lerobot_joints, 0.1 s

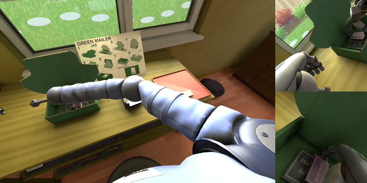R joints 71 -18 -93 53 37 -72 80, 578 199 42, 1 0 -100, 100 2 1, 66, tips 15 3 124, 24 85 126, 6 85 125, -10 43 56, -22 41 51. L joints 6 57 17 94 84 -72 -35, 512 470 154, 18 -11 -98, -85 48 -21, 40, tips 15 -19 125, 21 -74 126, 4 -74 126, -13 -75 121, -28 -76 110. Torso joints 603. Base. Head -20 52. Camera 121 -25 588, 58 -21 -78, -34 -94 0
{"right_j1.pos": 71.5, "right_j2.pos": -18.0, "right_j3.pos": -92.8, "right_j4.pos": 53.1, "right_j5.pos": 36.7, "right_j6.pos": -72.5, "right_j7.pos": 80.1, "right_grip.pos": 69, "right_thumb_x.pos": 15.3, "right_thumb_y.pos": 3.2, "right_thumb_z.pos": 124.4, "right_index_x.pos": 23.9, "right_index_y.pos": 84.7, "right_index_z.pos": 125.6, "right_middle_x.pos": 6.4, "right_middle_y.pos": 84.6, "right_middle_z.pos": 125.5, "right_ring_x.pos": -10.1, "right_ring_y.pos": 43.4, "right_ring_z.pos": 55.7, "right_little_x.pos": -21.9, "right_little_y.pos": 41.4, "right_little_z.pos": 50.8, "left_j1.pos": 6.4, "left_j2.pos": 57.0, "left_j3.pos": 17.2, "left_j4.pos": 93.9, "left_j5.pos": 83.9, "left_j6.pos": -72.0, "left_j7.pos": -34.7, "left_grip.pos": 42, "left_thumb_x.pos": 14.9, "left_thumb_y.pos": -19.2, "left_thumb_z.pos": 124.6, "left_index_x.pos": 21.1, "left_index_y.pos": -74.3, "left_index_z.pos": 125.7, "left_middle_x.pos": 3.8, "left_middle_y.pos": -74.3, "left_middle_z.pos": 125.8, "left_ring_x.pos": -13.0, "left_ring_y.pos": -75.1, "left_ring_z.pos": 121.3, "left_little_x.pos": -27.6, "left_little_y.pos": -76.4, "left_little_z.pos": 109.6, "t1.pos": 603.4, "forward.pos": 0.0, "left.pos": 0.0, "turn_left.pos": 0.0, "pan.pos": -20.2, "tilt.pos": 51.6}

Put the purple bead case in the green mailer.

{"right_j1.pos": 71.5, "right_j2.pos": -17.9, "right_j3.pos": -92.8, "right_j4.pos": 53.2, "right_j5.pos": 36.7, "right_j6.pos": -72.5, "right_j7.pos": 80.1, "right_grip.pos": 54, "right_thumb_x.pos": 15.3, "right_thumb_y.pos": 9.2, "right_thumb_z.pos": 125.0, "right_index_x.pos": 23.7, "right_index_y.pos": 81.6, "right_index_z.pos": 125.6, "right_middle_x.pos": 6.3, "right_middle_y.pos": 80.3, "right_middle_z.pos": 125.1, "right_ring_x.pos": -10.2, "right_ring_y.pos": 43.6, "right_ring_z.pos": 55.5, "right_little_x.pos": -21.2, "right_little_y.pos": 40.7, "right_little_z.pos": 51.5, "left_j1.pos": 6.4, "left_j2.pos": 57.0, "left_j3.pos": 17.2, "left_j4.pos": 93.9, "left_j5.pos": 83.9, "left_j6.pos": -72.0, "left_j7.pos": -34.7, "left_grip.pos": 42, "left_thumb_x.pos": 15.0, "left_thumb_y.pos": -19.2, "left_thumb_z.pos": 124.6, "left_index_x.pos": 21.1, "left_index_y.pos": -74.3, "left_index_z.pos": 125.6, "left_middle_x.pos": 3.8, "left_middle_y.pos": -74.7, "left_middle_z.pos": 125.9, "left_ring_x.pos": -12.9, "left_ring_y.pos": -75.2, "left_ring_z.pos": 121.3, "left_little_x.pos": -27.7, "left_little_y.pos": -76.5, "left_little_z.pos": 109.6, "t1.pos": 603.5, "forward.pos": 0.0, "left.pos": 0.0, "turn_left.pos": 0.0, "pan.pos": -20.1, "tilt.pos": 51.6}
